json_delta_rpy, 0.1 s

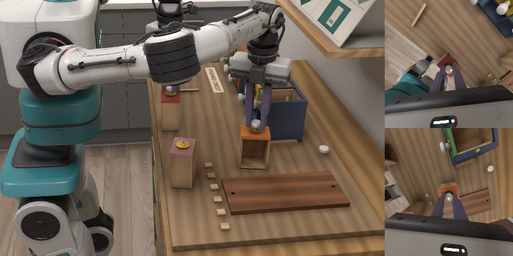R 512 -199 143, 1 1 -100, 89 -46 1, 23. L 324 17 145, 0 0 -100, 76 -66 0, 23. Base. Camera 225 -1178 724, 11 85 -51, 99 -12 2

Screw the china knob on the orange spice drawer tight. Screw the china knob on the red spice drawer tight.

{"right": {"grip": 0.00}, "left": {"position": {"x": -0.2, "y": -0.4, "z": -1.4}, "rotation": {"roll": -0.1, "pitch": -0.1, "yaw": -11.8}, "grip": 0.00}}
